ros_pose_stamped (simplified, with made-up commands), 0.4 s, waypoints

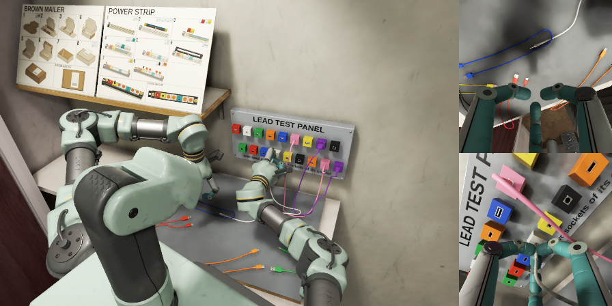R 701 211 176, 97 24 -4, -4 -2 -100, 2, tips 0 -9 132, 8 6 132, -8 5 132. L 432 320 143, 0 0 -100, 28 -96 -1, 18, tips 0 17 132, 15 -8 133, -15 -8 132. Base. Camera -78 -221 799, 65 52 -56, 60 -80 -6
right_pose: {position: {x: 0.7005, y: 0.2110, z: 0.1763}, orientation: {x: -0.569, y: 0.443, z: -0.429, w: 0.544}}
right_gripper: {position: 0.0025}
right_thumb: {thumb_x: 0.0000, thumb_y: -0.0086, thumb_z: 0.1319}
right_index: {index_x: 0.0079, index_y: 0.0061, index_z: 0.1322}
right_middle: {middle_x: -0.0077, middle_y: 0.0050, middle_z: 0.1318}
left_pose: {position: {x: 0.4318, y: 0.3200, z: 0.1433}, orientation: {x: -0.990, y: -0.141, z: 0.002, w: 0.002}}
left_gripper: {position: 0.0177}
left_thumb: {thumb_x: 0.0000, thumb_y: 0.0170, thumb_z: 0.1320}
left_index: {index_x: 0.0146, index_y: -0.0083, index_z: 0.1327}
left_middle: {middle_x: -0.0146, middle_y: -0.0085, middle_z: 0.1322}
base: {forward: 0.0000, left: 0.0000, turn_left: 0.000}

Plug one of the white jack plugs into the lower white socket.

right_pose: {position: {x: 0.7141, y: 0.2129, z: 0.1755}, orientation: {x: -0.569, y: 0.443, z: -0.429, w: 0.543}}
right_gripper: {position: 0.0054}
right_thumb: {thumb_x: 0.0000, thumb_y: 0.0064, thumb_z: 0.1200}
right_index: {index_x: -0.0122, index_y: -0.0069, index_z: 0.1133}
right_middle: {middle_x: 0.0113, middle_y: -0.0061, middle_z: 0.1140}
left_pose: {position: {x: 0.4330, y: 0.3205, z: 0.1425}, orientation: {x: -0.990, y: -0.141, z: 0.003, w: 0.002}}
left_gripper: {position: 0.0175}
left_index: {index_x: 0.0149, index_y: -0.0083, index_z: 0.1327}
left_middle: {middle_x: -0.0145, middle_y: -0.0086, middle_z: 0.1321}
